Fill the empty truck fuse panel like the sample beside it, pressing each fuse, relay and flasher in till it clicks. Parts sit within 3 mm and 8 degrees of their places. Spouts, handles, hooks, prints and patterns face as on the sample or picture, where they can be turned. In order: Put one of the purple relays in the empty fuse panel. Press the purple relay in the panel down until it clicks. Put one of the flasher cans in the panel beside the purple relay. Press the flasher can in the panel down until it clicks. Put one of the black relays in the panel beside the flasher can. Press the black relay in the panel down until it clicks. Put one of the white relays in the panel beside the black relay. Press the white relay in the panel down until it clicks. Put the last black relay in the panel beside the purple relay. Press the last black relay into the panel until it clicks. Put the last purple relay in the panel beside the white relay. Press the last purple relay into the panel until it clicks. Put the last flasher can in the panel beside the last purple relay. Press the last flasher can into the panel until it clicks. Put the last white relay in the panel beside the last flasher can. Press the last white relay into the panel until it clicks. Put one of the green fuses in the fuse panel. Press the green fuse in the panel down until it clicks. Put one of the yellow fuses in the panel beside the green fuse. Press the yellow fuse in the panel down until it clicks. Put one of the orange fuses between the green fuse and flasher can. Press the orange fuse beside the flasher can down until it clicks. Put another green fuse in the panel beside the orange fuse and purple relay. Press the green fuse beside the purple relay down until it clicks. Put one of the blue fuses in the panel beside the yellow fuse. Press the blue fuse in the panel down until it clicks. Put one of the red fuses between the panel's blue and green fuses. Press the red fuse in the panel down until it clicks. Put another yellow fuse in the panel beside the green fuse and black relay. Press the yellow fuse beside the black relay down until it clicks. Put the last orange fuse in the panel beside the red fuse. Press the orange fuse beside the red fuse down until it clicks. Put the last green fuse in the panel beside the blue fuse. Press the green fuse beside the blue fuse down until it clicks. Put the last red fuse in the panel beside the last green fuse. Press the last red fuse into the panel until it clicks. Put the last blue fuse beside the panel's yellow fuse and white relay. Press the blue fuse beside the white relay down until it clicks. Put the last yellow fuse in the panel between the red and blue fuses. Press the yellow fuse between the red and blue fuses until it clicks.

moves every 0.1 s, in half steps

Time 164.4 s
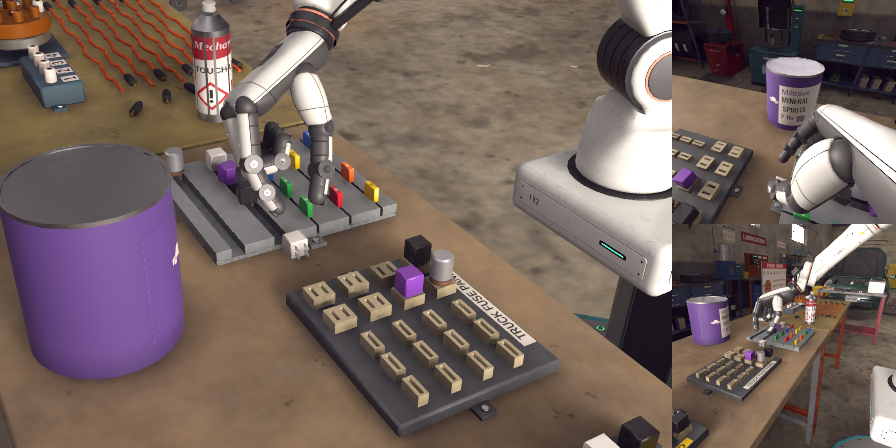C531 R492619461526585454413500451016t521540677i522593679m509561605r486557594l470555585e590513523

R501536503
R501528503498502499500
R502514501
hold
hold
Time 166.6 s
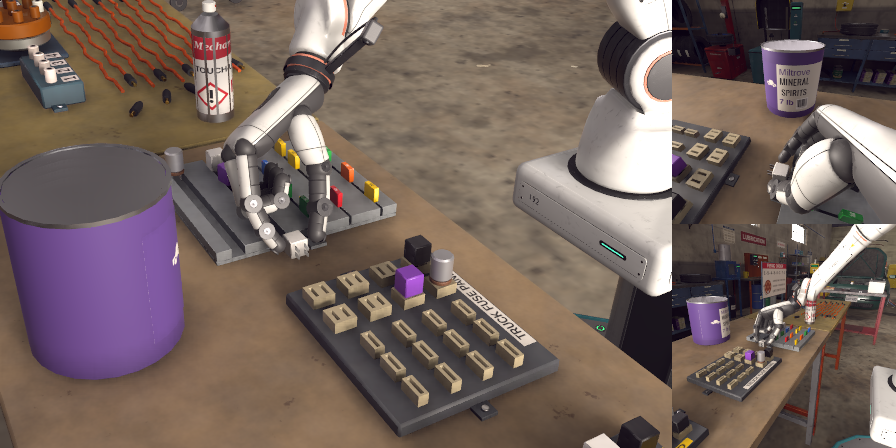C531 R492631461527583451413500451016t521540677i522593679m509561605r486557594l470555585e581515522

hold
Rt500505500i500493500
Rt500504500i501493500
Rt500501500i500497499
Rt500507498i501492497m500500498r500500498l500500498
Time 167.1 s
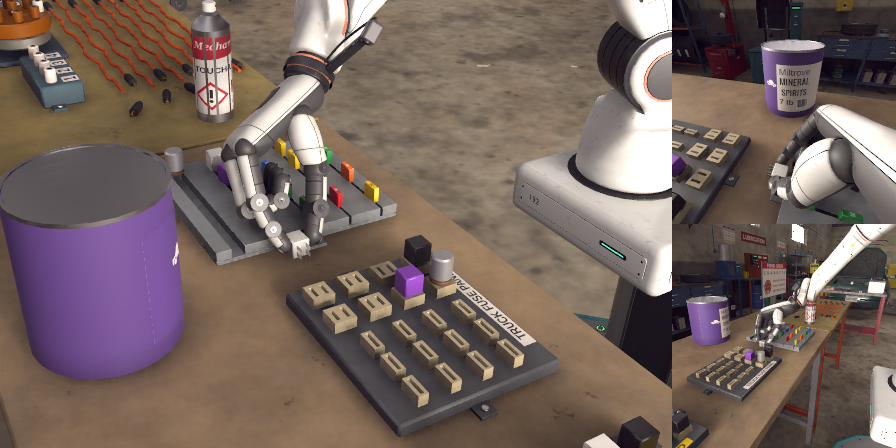C531 R492631461527583451413500451007t522545677i522586679m509562605r486557594l470555585e581515522

Rt501514496i502486495m500499495r500500496l501501496
Rt502518494i503483494r500500496
Rm500500495r500500496l501501496
Rt501518495i502483495m500500495r500500496l501501496
Rr500500496
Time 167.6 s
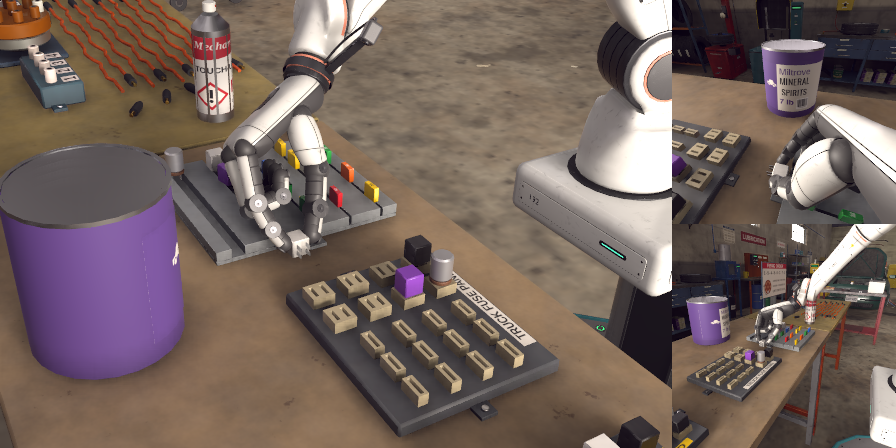C531 R492631461527583451413500451005t522547676i523585678m509561598r486557588l470557579e581515522

Rm500500496r500501496l500501497
Ri503482494m500500496r500501496l500501497
R501496503
R502488501t502517495m500501496r499501496l500501497
R502480501
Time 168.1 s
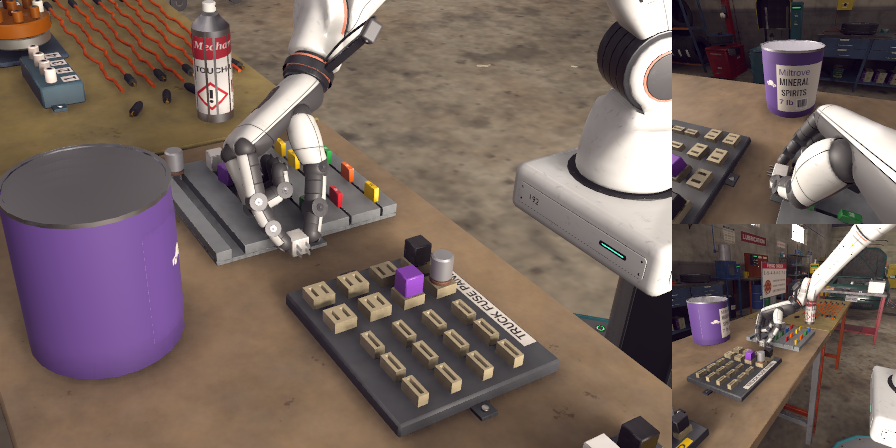C531 R492630461528583451413500451005t521547677i522585678m510562592r486558582l470558574e582515523

R502478501t502515496i503485495m500501497r499502498l500501498
R502478501t501509497i501490497m500502498r500502498
R502480501t501508498i501492498
R500480500r500502499
R500480500
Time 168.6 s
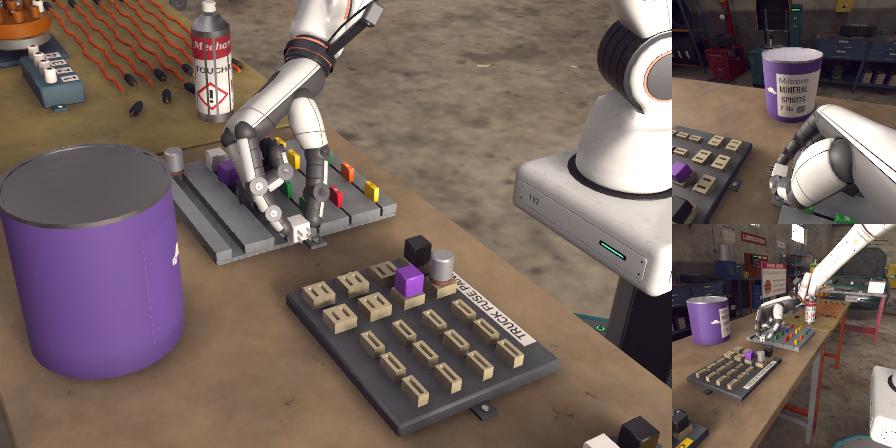C531 R492625461527583451413500452007t521546677i522585679m510564589r486560579l469559572e585514523

R502480501
R502480501
R500484500
R502492501
hold
